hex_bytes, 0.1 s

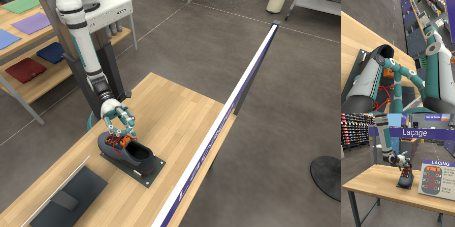R -173 636 387, 51 34 -79, -85 5 -53, 1, tips 0 -8 134, 90 -30 145, 6 6 134, -6 7 134, -100 -33 140. Base. Camera 849, 0 80 61, 100 0 0

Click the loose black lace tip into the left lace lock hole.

7FB81C820800800800FFF800800800800800800800800800800800800800800800800800800
